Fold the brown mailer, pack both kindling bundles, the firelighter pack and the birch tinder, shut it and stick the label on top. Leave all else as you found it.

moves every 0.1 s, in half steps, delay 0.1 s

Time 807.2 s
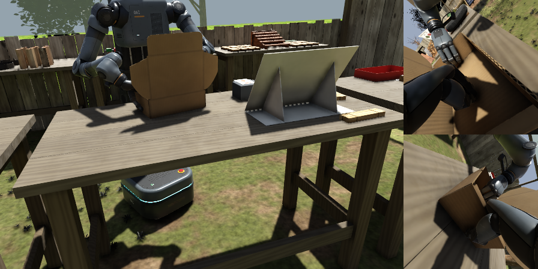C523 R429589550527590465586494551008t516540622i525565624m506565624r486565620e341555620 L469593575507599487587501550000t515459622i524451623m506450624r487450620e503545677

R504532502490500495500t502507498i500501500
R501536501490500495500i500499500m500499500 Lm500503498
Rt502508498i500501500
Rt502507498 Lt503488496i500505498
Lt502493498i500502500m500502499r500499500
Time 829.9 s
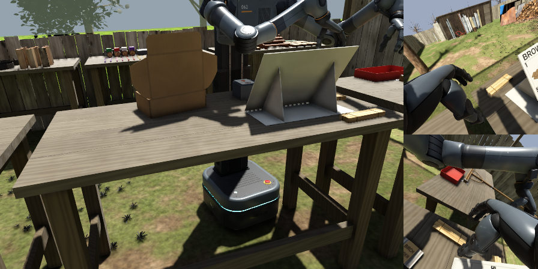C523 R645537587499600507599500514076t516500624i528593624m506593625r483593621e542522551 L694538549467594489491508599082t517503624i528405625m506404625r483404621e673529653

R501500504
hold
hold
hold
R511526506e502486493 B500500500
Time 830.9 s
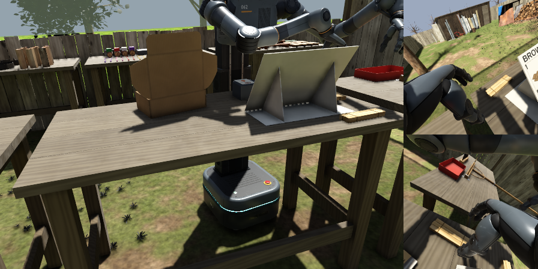C523 R653555589498600507599501513076t516500624i528593624m506593625r483593621e545523553 L693537547466594489492509599082t517503624i528405625m506404625r483404621e674529652

R535596517
R525594512
R515580508500500497500
R507562504e501510510
R501534501e501498499
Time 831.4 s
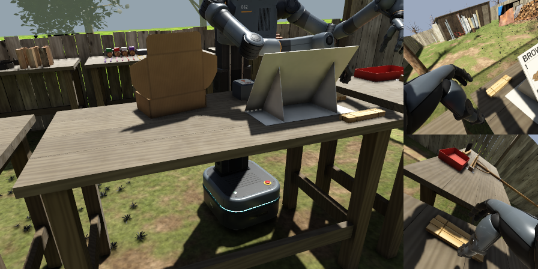C523 R661579593499600507599501513076t516500624i528593624m506593625r483593621e550530562 L693537547466594489492509599082t517503624i528405625m506404625r483404621e674529652

Re499498499
R499500501
hold
hold
hold
R490522498t500505500i500495500m500495500r500496500
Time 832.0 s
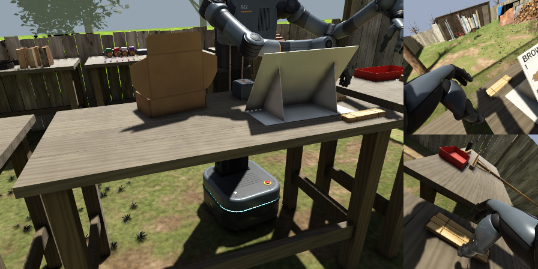C523 R661582593499600507599500512076t516500624i528593624m506593625r483593621e550530562 L693537547466594489492509599082t517503624i528405625m506404625r483404621e674529652

R483544497
R487550498t500501500i500498500m500499500r500496500
R496542498t500507501i500495501m500498500
R500524500t500501500i500499500m500499500
R500508500t500501500r500499500
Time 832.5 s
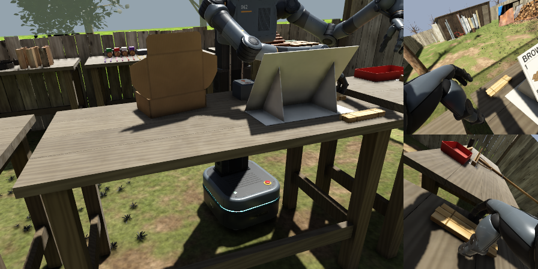C523 R659591592499600507599500513068t517505624i527588625m506589625r484589621e548533564 L693537547466594489492509599082t517503624i528405625m506404625r483404621e674529652

hold
Rt500501500i500497500m500497500r500498500
Rt500507500i499491500m500492500r501492500
Rt500510500i499487500m500488500r501488500
Rt500510500i499488500m500488500r501488500
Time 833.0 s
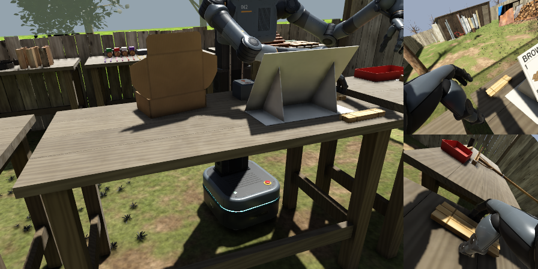C523 R659592592499600507599500513060t516508624i527584624m506585625r484586621e548534564 L693537547466594489492509599082t517503624i528405625m506404625r483404621e674529652

Rt500510500i500501500m500489500r501489500
Rt500498500i500501500m500499500r501494500
Rt501508499i500495499m500499499r500499499
Rt501518497i499489499m500497498r500497499
Rt501525495i499487498m500494498
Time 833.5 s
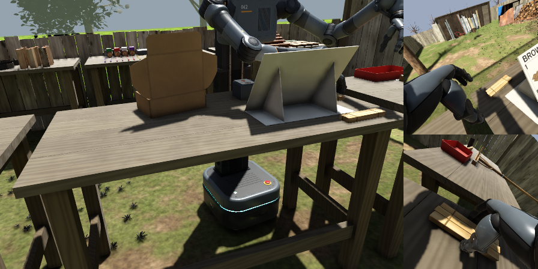C523 R659592592499600507599500513046t517513624i526576624m506575625r485574621e548534564 L693537547466594489492509599082t517503624i528405625m506404625r483404621e674529652

hold
Rt502525495i499485497m500491498
Rt502524495
hold
R500498500
R500488500
R500474500
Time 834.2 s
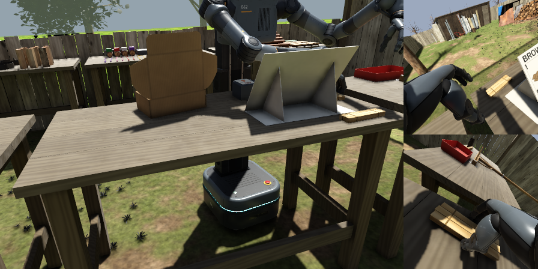C523 R659592592499600507599500513043t517515624i526575625m506575625r485574621e548534564 L693537547466594489492509599082t517503624i528405625m506404625r483404621e674529652

R500460500
R500446500 L499504496t500499500i500501500r500501500
R496432498500502500500e501476477 L496526479m500501500
R492418500 L491552456500498500500
R475404499499508501500 L486576436499496501500
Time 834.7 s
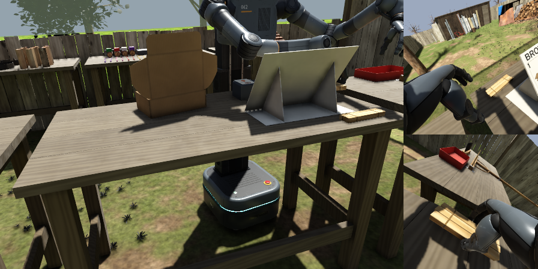C523 R658578592500600507599500512043t517515624i526575625m506575625r485574621e548530560 L693541544466594489492509599080t517502624i528406625m506405625r483405621e673529650

R455394499497514500500 L485590426
R431396499496520501500 L483596423500496500500
R414406499494524503500 L478596424500496500500
R405414501494528503500 L464594432
R407422500496528501500 L449588443
